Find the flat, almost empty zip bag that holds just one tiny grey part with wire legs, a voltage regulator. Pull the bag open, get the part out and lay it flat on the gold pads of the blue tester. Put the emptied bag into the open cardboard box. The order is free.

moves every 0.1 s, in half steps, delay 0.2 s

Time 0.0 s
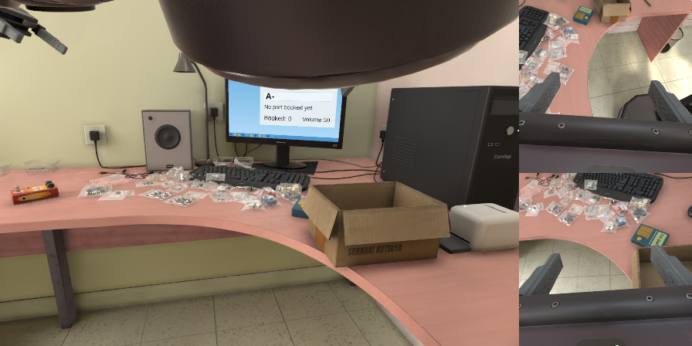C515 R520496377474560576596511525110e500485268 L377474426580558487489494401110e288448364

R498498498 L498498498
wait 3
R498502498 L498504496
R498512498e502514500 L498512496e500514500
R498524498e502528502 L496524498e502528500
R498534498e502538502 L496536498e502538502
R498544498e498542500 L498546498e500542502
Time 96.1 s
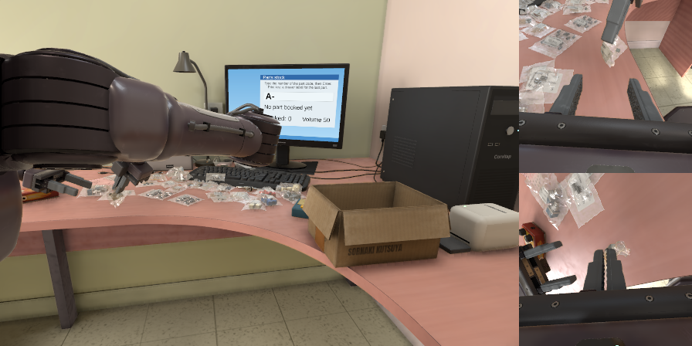C515 R398567444445579528574561472003e495518380 L375566445594534497497500400056e293518370

hold
hold
hold
hold
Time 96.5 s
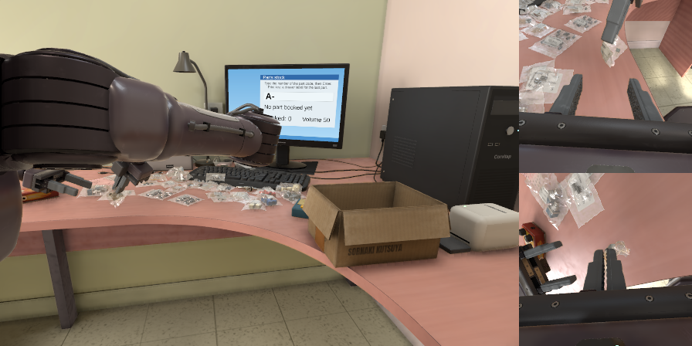C515 R398567444445579528574561472003e495518380 L375566445594534497497500400056e293518370

hold
hold
hold
hold
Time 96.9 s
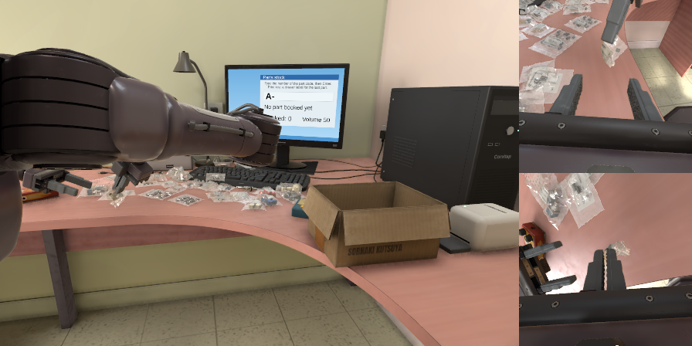C515 R398567444445579528574561472003e495518380 L375566445594534497497500400056e293518370

hold
hold
hold
hold
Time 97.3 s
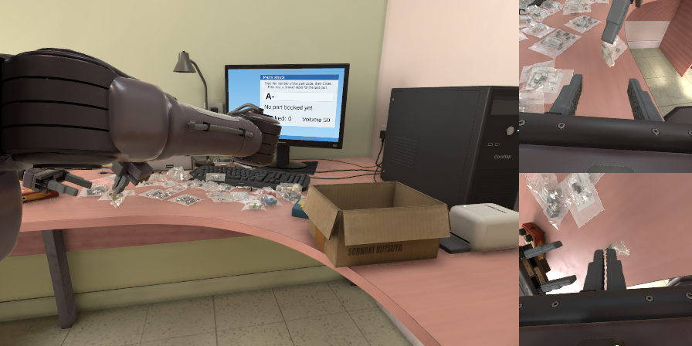C515 R398567444445579528574561472003e495518380 L375566445594534497497500400056e293518370

hold
hold
hold
hold
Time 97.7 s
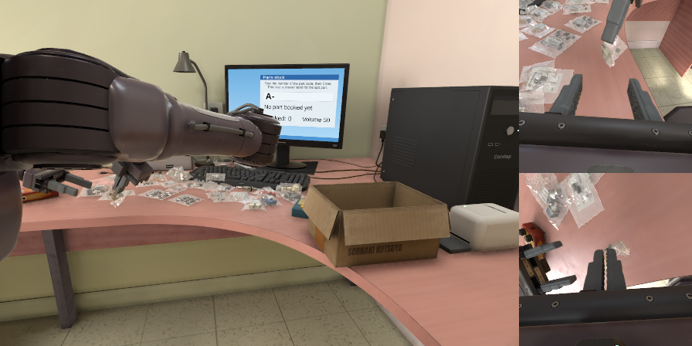C515 R398567444445579528574561472003e495518380 L375566445594534497497500400056e293518370

hold
hold
hold
hold
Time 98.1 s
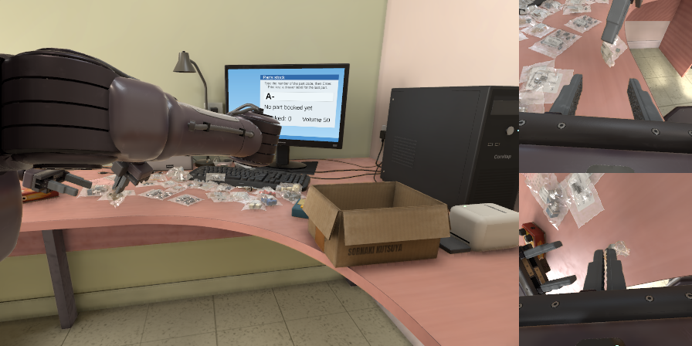C515 R398567444445579528574561472003e495518380 L375566445594534497497500400056e293518370

hold
hold
hold
hold
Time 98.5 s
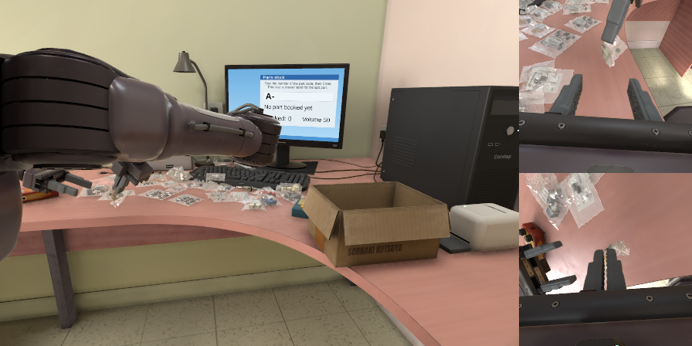C515 R398567444445579528574561472003e495518380 L375566445594534497497500400056e293518370

hold
hold
hold
hold
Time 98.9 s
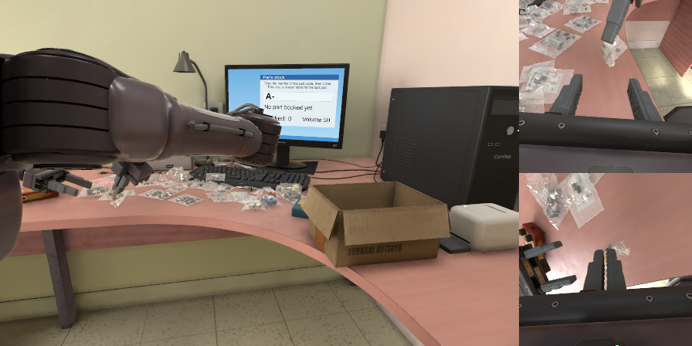C515 R398567444445579528574561472003e495518380 L375566445594534497497500400056e293518370

hold
hold
hold
hold
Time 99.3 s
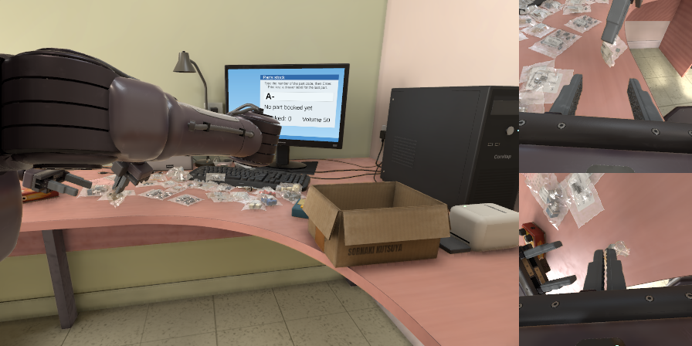C515 R398567444445579528574561472003e495518380 L375566445594534497497500400056e293518370

hold
hold
hold
hold
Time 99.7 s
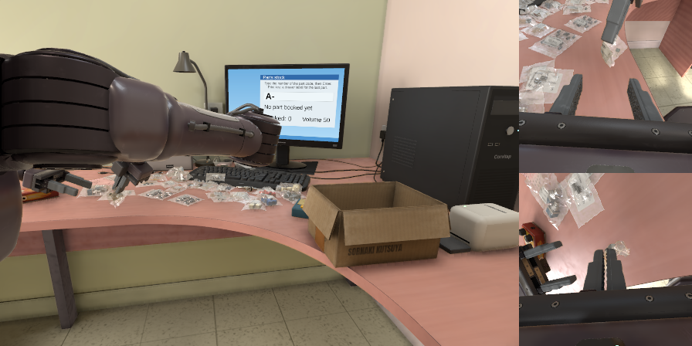C515 R398567444445579528574561472003e495518380 L375566445594534497497500400056e293518370

hold
hold
hold
hold
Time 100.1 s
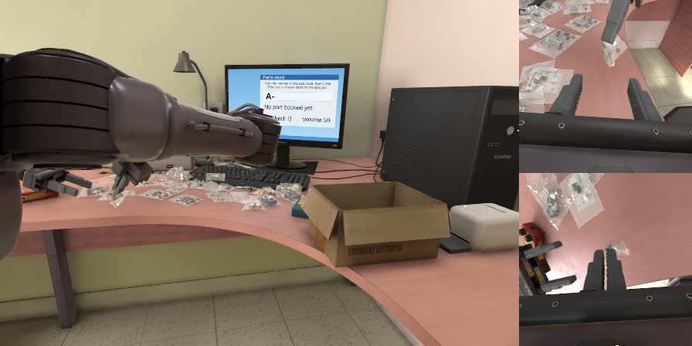C515 R398567444445579528574561472003e495518380 L375566445594534497497500400056e293518370

hold
hold
hold
hold
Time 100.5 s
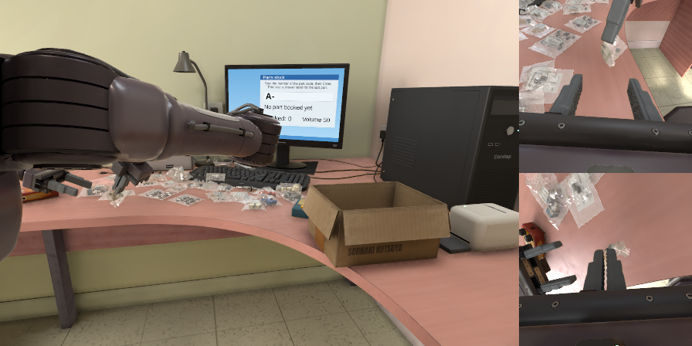C515 R398567444445579528574561472003e495518380 L375566445594534497497500400056e293518370

hold
hold
hold
hold
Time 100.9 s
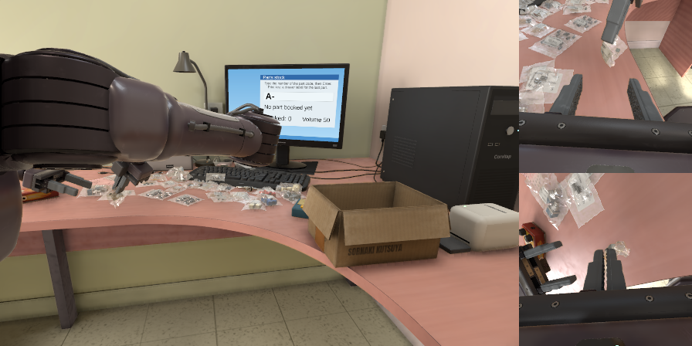C515 R398567444445579528574561472003e495518380 L375566445594534497497500400056e293518370

hold
hold
hold
hold
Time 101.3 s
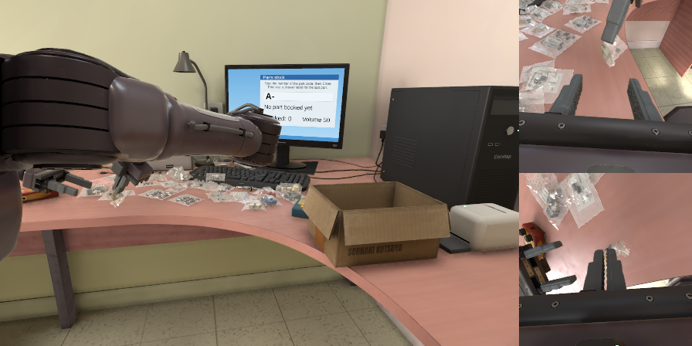C515 R398567444445579528574561472003e495518380 L375566445594534497497500400056e293518370

hold
hold
hold
hold
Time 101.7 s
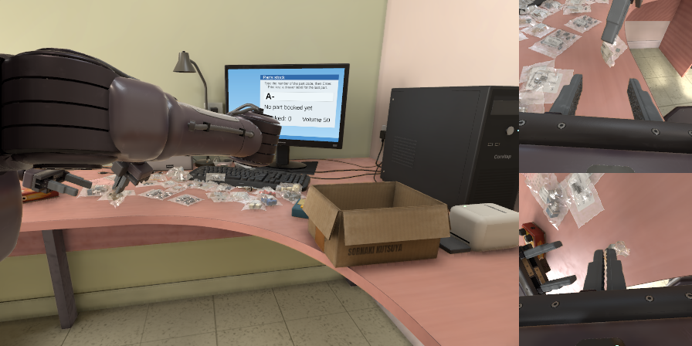C515 R398567444445579528574561472003e495518380 L375566445594534497497500400056e293518370

hold
hold
hold
hold
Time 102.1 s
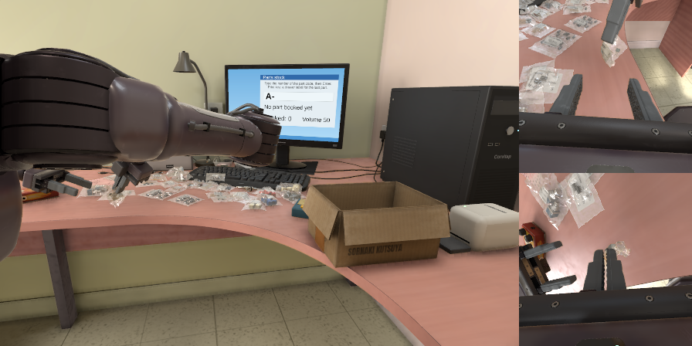C515 R398567444445579528574561472003e495518380 L375566445594534497497500400056e293518370

hold
R500498498511490505500 L506492497501502506520
R500498498523480511500 L512486497502502514500
R500498498527478513500 L516482498502502518500
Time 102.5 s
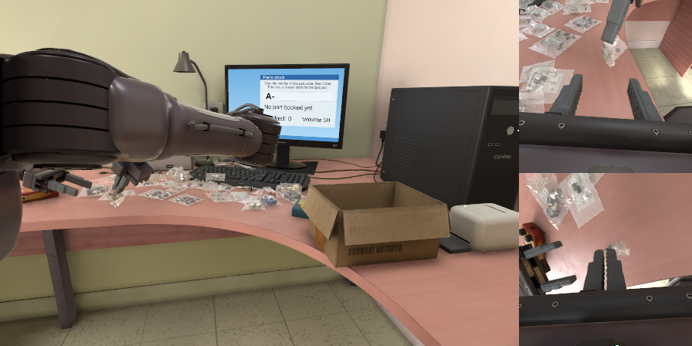C515 R398567444443577529574563477003e496519379 L375566445593536497497500400056e293517370

R500498498527478513500 L516484498500502518500
R500498498527478513500 L514484500500502516500
R498498496525478515500 L514484500502502516500
R498498496525478515500 L514484500502502516500
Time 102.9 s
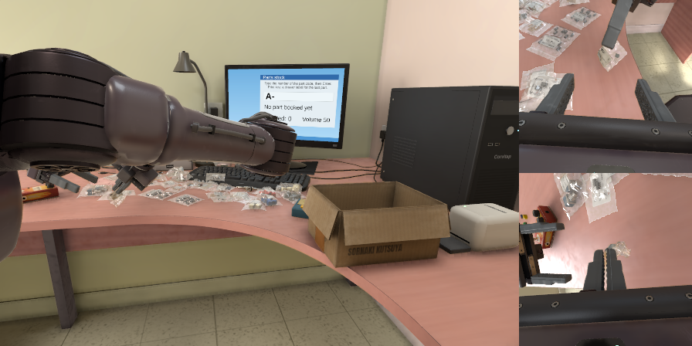C515 R398566444429563533568573506003e503522372 L379562446587549496495500400076e295511373

R500498496527476513500e512504485 L514482498500502516500
R500498496527478513500 L512484497500502516500
R498496496527478513500 L512484499502504516500
R499500494527478513500 L512484499502504516500
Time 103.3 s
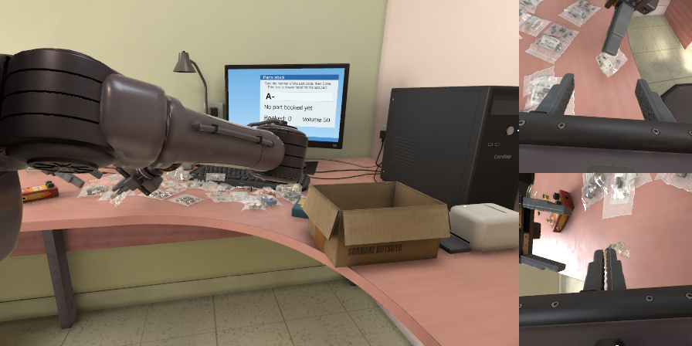C515 R398566444419550531558576529003e507524367 L382559446581558495494500400076e299504375

R500498496525478513500 L512484499500502516500
R501498494525478513500 L506488499501500510500
R499498494525478513500
R498498496515486508500
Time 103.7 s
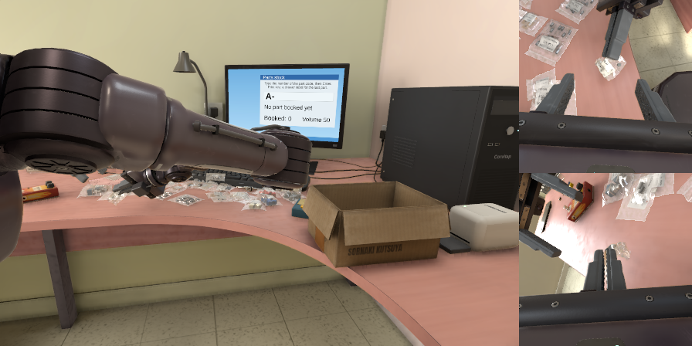C515 R398566443410536525543573553003e507526365 L384556446574567494492500400076e303498377

R498498498
hold
L500498496
hold
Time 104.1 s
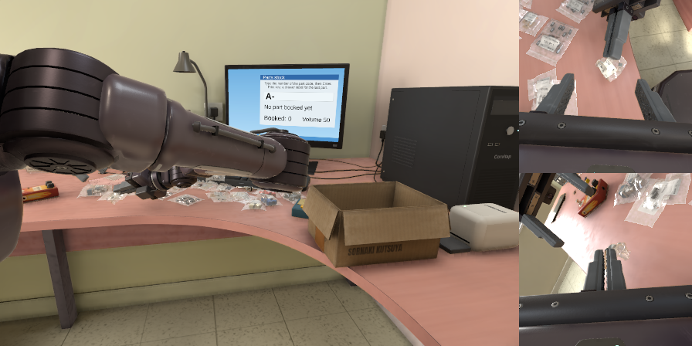C515 R398566442407531521537571560003e507527365 L384556446574567494492500400076e303498377

hold
R498498498533490492500
R498498498568478484500
R500498500579474481500
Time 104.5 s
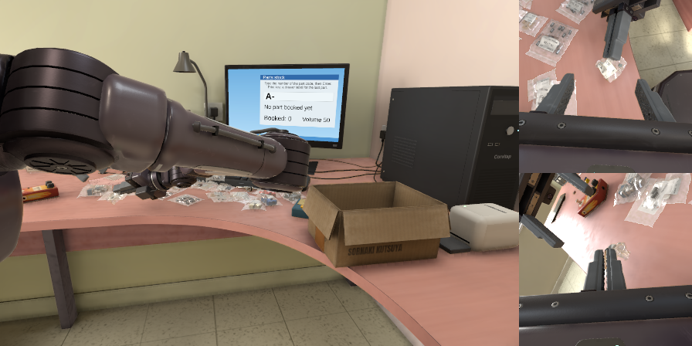C515 R398566442407531522536557574003e507526366 L384556446574567494492500400076e303498377

R500498498579472481500
R500498498579472481500
R498498498581474481500
R498498498581474481500
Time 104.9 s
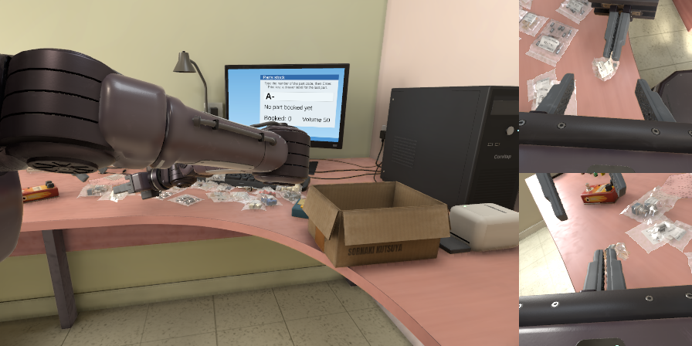C515 R398566443407531521524506597003e507523367 L384556446574567494492500400076e303498377

R500498498579472481500
R500498498579472481500
R498500498574474482500
R498498498558480486500
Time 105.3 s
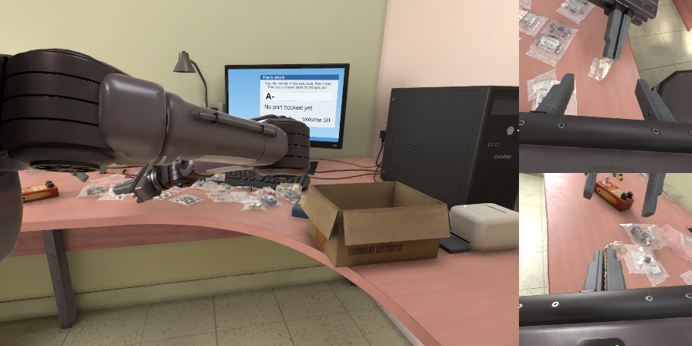C515 R398566442407531521498440580003e507520367 L384556446574567494492500400076e303498377

R498498498541486491500
R498500498533490492500e495482511
R498498498533490492500e492454521
R498496498529490493500e487440527
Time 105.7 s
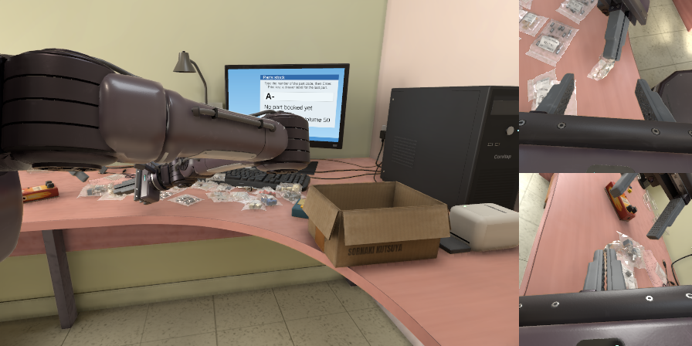C515 R398566442407531521487420559003e507517369 L384556446574567494492500400076e303498377

R500498498517494496500
hold
hold
R500498498
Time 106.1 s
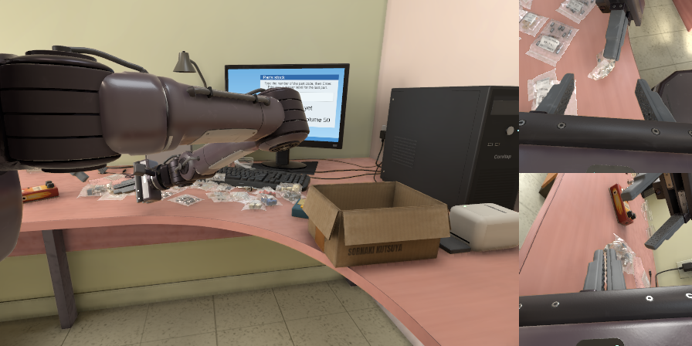C515 R398566442407531521481413546003e506510371 L384556446574567494492500400076e303498377

hold
hold
hold
hold
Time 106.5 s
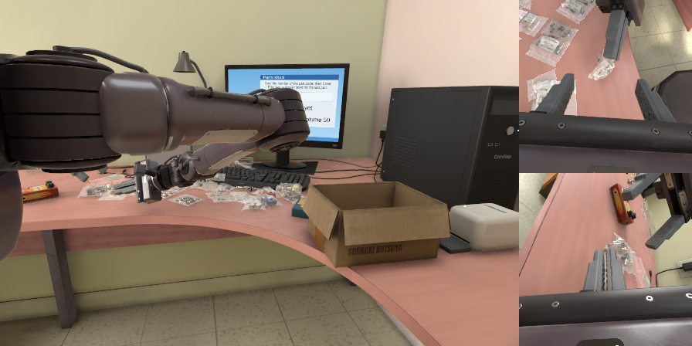C515 R398566442407531521482413546003e506510371 L384556446574567494492500400076e303498377

hold
hold
hold
hold
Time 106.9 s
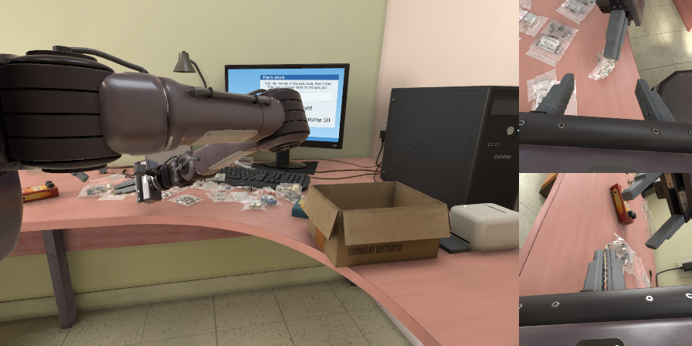C515 R398566442407531521482413546003e506510371 L384556446574567494492500400076e303498377

hold
hold
hold
hold
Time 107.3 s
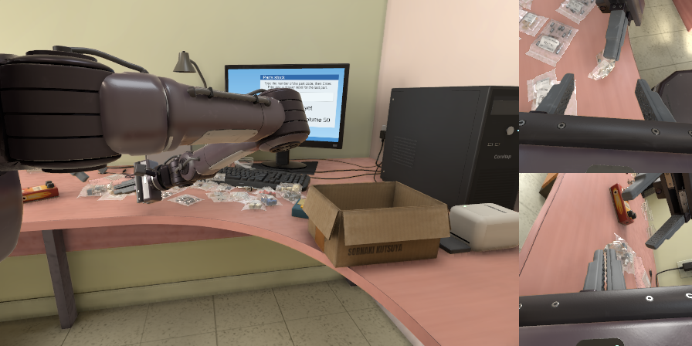C515 R398566442407531521482413546003e506510371 L384556446574567494492500400076e303498377

hold
hold
hold
hold
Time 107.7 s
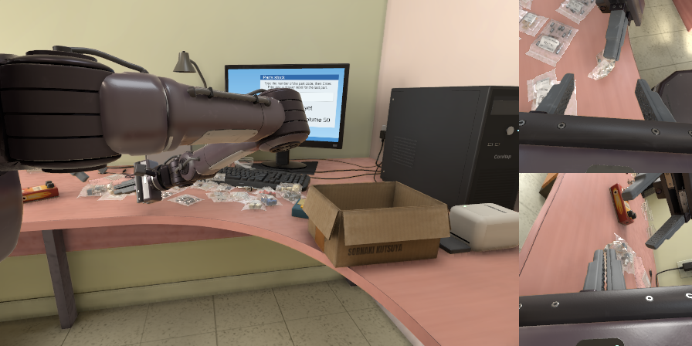C515 R398566442407531521482413546003e506510371 L384556446574567494492500400076e303498377

hold
hold
hold
hold
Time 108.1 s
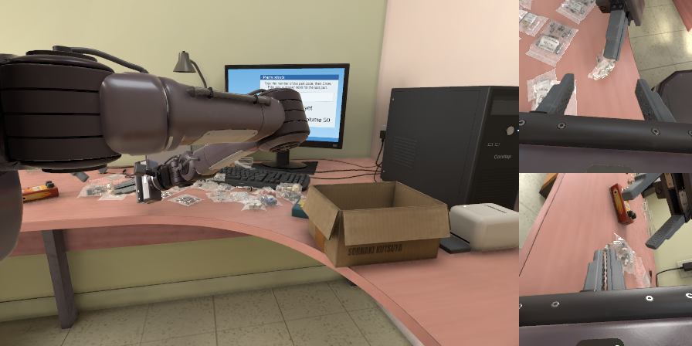C515 R398566442407531521482413546003e506510371 L384556446574567494492500400076e303498377

hold
hold
hold
hold
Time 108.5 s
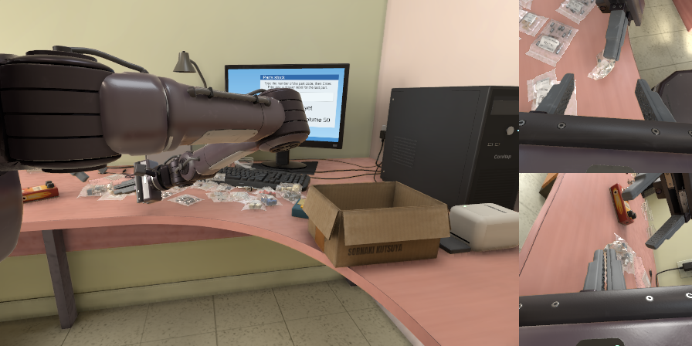C515 R398566442407531521482413546003e506510371 L384556446574567494492500400076e303498377

hold
hold
hold
hold
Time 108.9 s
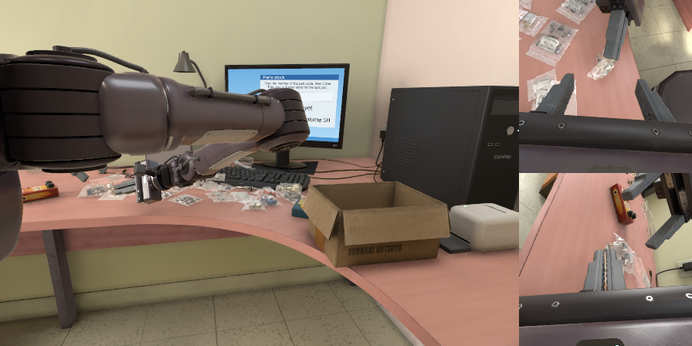C515 R398566442407531521482413546003e506510371 L384556446574567494492500400076e303498377

hold
hold
hold
hold
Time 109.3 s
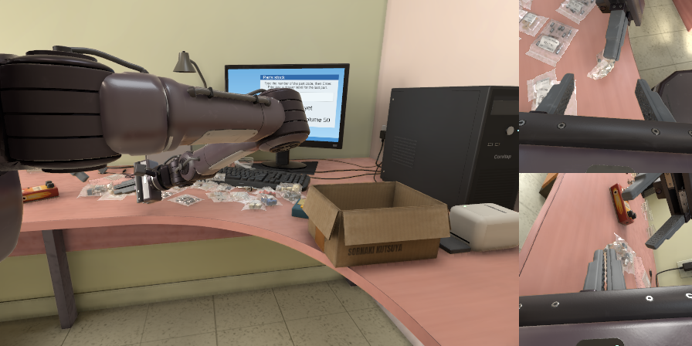C515 R398566442407531521482413546003e506510371 L384556446574567494492500400076e303498377

hold
hold
hold
hold
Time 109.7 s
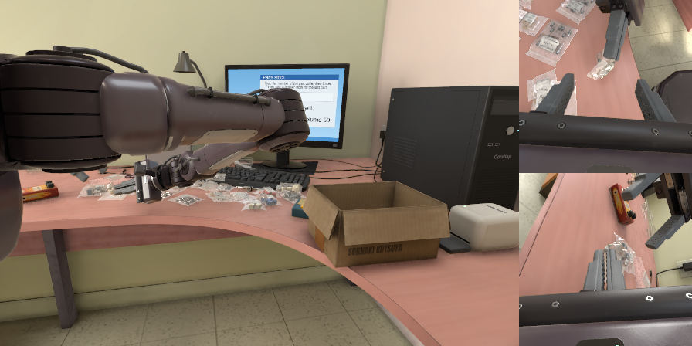C515 R398566442407531521482413546003e506510371 L384556446574567494492500400076e303498377

hold
hold
hold
hold
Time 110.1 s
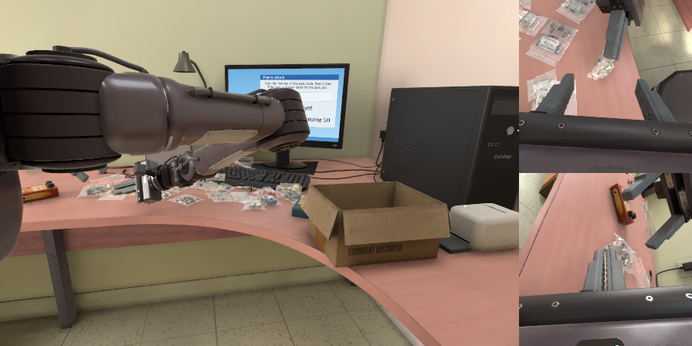C515 R398566442407531521482413546003e506510371 L384556446574567494492500400076e303498377

hold
hold
hold
hold
